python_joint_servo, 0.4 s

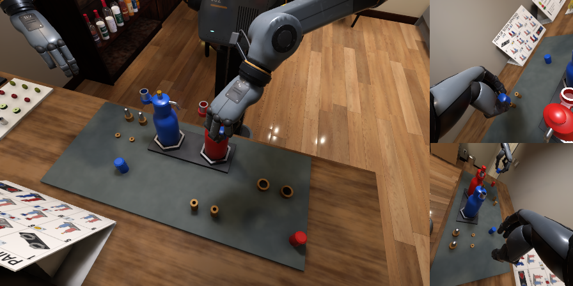R joints 118 102 -109 97 138 -69 -49, 532 -381 307, 1 0 -100, 51 86 0, 38, tips 16 19 124, 26 73 124, 6 73 125, -13 40 67. L joints 123 70 -111 114 94 -43 42, 605 92 300, 1 1 -100, -89 46 -1, 17, tips 17 -29 123, 25 -63 124, 6 -62 124, -14 -43 56. Torso joints 720. Base. Camera 910 147 704, -54 -13 -83, -28 96 4
right.servo_j([2.051, 1.781, -1.894, 1.696, 2.400, -1.197, -0.860])
right.gripper.move(0.038)
right.move_thumb(0.016, 0.019, 0.124)
right.move_index(0.026, 0.073, 0.124)
right.move_middle(0.006, 0.073, 0.125)
right.move_ring(-0.013, 0.040, 0.067)
left.servo_j([2.141, 1.217, -1.929, 1.983, 1.640, -0.744, 0.733])
left.gripper.move(0.017)
left.move_thumb(0.017, -0.029, 0.123)
left.move_index(0.025, -0.063, 0.124)
left.move_middle(0.006, -0.062, 0.124)
left.move_ring(-0.014, -0.043, 0.056)
torso.move(0.720)
base.move(0.000, 0.000, 0.000)

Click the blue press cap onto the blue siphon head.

right.servo_j([2.051, 1.782, -1.894, 1.696, 2.400, -1.196, -0.860])
right.gripper.move(0.037)
right.move_thumb(0.017, 0.020, 0.123)
right.move_middle(0.006, 0.074, 0.124)
right.move_ring(-0.013, 0.040, 0.066)
left.servo_j([2.221, 1.066, -1.868, 2.022, 1.636, -0.794, 0.937])
left.gripper.move(0.002)
left.move_thumb(0.017, -0.037, 0.121)
left.move_index(0.025, -0.060, 0.123)
left.move_middle(0.006, -0.057, 0.122)
left.move_ring(-0.013, -0.043, 0.056)
base.move(0.000, 0.000, -0.001)
